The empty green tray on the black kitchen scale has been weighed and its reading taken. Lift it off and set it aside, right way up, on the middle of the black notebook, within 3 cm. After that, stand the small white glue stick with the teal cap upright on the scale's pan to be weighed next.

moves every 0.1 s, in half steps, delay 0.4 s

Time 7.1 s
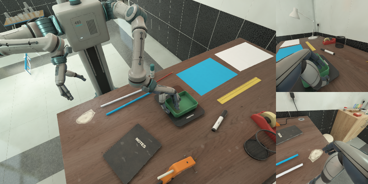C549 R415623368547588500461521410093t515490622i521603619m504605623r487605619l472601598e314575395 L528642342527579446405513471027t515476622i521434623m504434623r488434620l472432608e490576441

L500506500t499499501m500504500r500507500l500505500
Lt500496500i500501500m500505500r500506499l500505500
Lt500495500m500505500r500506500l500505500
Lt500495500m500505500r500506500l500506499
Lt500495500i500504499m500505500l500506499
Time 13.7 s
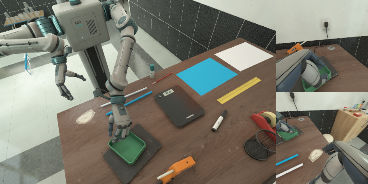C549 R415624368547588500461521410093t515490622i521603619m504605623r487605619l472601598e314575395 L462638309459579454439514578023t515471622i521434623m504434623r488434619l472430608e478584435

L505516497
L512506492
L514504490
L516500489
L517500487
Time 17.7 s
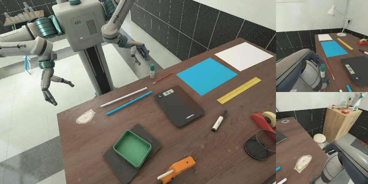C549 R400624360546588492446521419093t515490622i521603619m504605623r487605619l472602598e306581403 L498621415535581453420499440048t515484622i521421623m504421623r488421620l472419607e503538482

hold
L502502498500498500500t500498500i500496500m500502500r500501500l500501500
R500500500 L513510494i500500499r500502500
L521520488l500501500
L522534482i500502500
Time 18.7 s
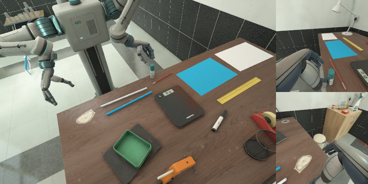C549 R400624360546588492446521419093t515490622i521603619m504605623r487605619l472602598e306581403 L505629420535582454421500438045t515482622i521421623m504423623r488422620l472420607e506542481

L505514493
hold
L500500500
Lt500495500i500506500m500505500r500506500l499511501
Lt500488500i500512500m500511500r500512500
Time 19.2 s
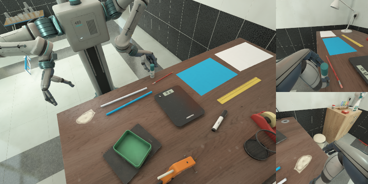C549 R400624360546588492446521419093t515490622i521603619m504605623r487605619l472602598e306581403 L509639415536582454421500438044t515482622i521423623m504423622r488422620l473422607e507547475

Lr500512500l500510501
Li500507500m500507501r500504500l500502500
Lt500497499i500501500m500500501r500504500l500502500
Lt501492497i500503499m500501499r500503500l500502500
hold
Lt501496499m500501499r500503500l500502500
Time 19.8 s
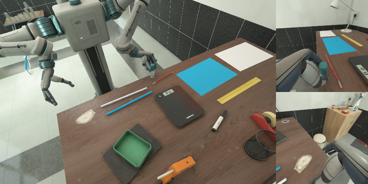C549 R400624360546588492446521419093t515490622i521603619m504605623r487605619l472602598e306581403 L509640415535582454421499438023t515472622i521434623m504433622r488434620l473433608e508547475

Li500505500m500502500
Lt501495499
Lt501493498i500505499
L500496498t501491498i500506499m500503500r500501500l500502500
L507474487t501490498r500502500
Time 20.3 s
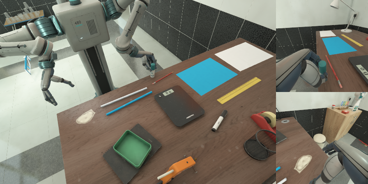C549 R400624360546588492446521419093t515490622i521603619m504605623r487605619l472602598e306581403 L509640415535582454421499438020t515469621i521434622m504433622r488438620l473436608e508547475

L513452472
L526448448500502500500t501489497i499508498m500504499r500502500l500502500
L539454426l500501500
L545466411500502500500t502488496
L546478407t502487496
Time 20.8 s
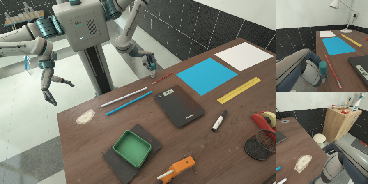C549 R400624360546588492446521419093t515490622i521603619m504605623r487605619l472602598e306581403 L510636413535582454421499438020t515470622i521435623m504434623r488440620l473438608e507545477

L548486407500504498500t502486495
L547490405i500508498
L547496405498504500500
L549502405t502487496
L549508405
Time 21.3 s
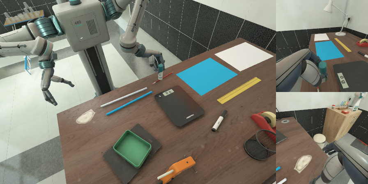C549 R400624360546588492446521419093t515490622i521603619m504605623r487605619l472602598e306581403 L521626391534582454420500440019t515469622i521436623m504435623r488441620l473439608e503547468

L546514407498502498500
L538522418
L531528433
L520532457
L510532480
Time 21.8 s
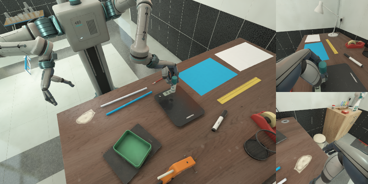C549 R400624360546589492446521419093t515490622i521603619m504605623r487605619l472602598e306581403 L533626368533582453419499441019t515469622i521436623m504435623r488441620l473439608e499556455

L503524494
L500514500
hold
L500502500500502500500
hold
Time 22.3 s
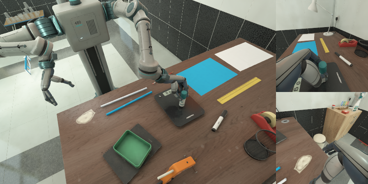C549 R400624360546588492446521419093t515490622i521603619m504605623r487605619l472602598e306581403 L541634353534582453419500441019t515469622i521436623m504435623r488441620l473439608e491573443

hold
L500502500
L500506500t501490497i500506499
Lt500497499i500502500m500501500
Lt500501500i500499500m500499500r500499500l500499500
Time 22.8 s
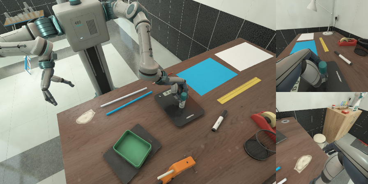C549 R400624360546588492446521419093t515490622i521603619m504605623r487605619l472602598e306581403 L541635353533581453418500442019t515469622i521436623m504435623r488441620l473439608e492573443

Lt500503500i500497500m500497500r500496500l500496500
L500504500t500505500i500495500m500495500r500494500l500494500
Lt499509500i500491500m500492500r500486500l499487500
Lt500506500i500495500m500495500r500490500l500489500
Lr500492500
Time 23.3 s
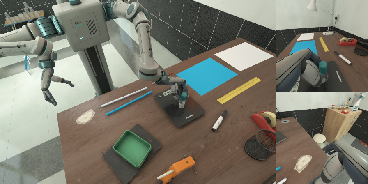C549 R400624360546588492446521419093t515490622i521603619m504605623r487605619l472602598e306581403 L541636353533581452418500442021t516470622i521434623m504434623r488441620l473439608e492573443

hold
hold
L500496502t500505500i500495500m500495500r500495500l500495499
L491482513t500510500i500490500m500490500r500490500l500491498
L483462527
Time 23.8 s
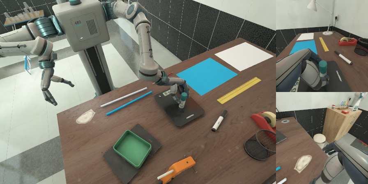C549 R400624360546588492446521419093t515490622i521603619m504605623r487605619l472602598e306581403 L541636353533581453418500442036t515478622i521427623m504427623r488428620l473425608e492573443

L472440541
L464428552
L464426552
L468432549e513442547
L474446538
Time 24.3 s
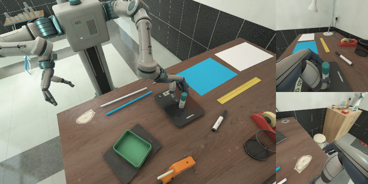C549 R400624360546588492446521419093t515490622i521603619m504605623r487605619l472602598e306581403 L538630357534581452418500442054t515487622i521418623m504418623r488417620l473417606e495563448

L481462527
L489480514
hold
hold
hold
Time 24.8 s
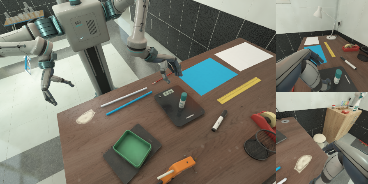C549 R400624360546588492446521419093t515490622i521603619m504605623r487605619l472602598e306581403 L529613369533581452418500443056t515488622i521417623m504417623r488417620l473416606e498549460

L500498500
hold
hold
hold
hold
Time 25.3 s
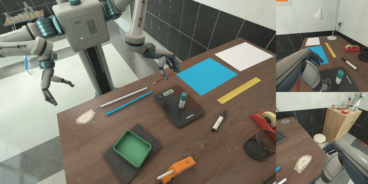C549 R400624360546588492446521419093t515490622i521603619m504605623r487605619l472602598e306581403 L529611370533581452418500442056t515488622i521417623m504417623r488417620l473416606e498548460

hold
hold
hold
hold
hold
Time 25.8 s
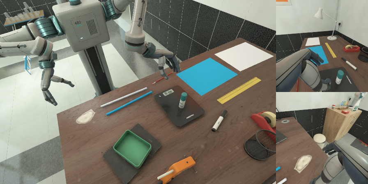C549 R400624360546588492446521419093t515490622i521603619m504605623r487605619l472602598e306581403 L529611370533581452418500442056t515488622i521417623m504417623r488417620l473416606e498548460

hold
hold
hold
hold
hold
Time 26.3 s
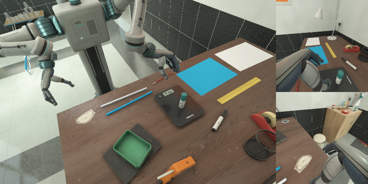C549 R400624360546588492446521419093t515490622i521603619m504605623r487605619l472602598e306581403 L529611370533581452418500442056t515488622i521417623m504417623r488417620l473416606e498548460

done
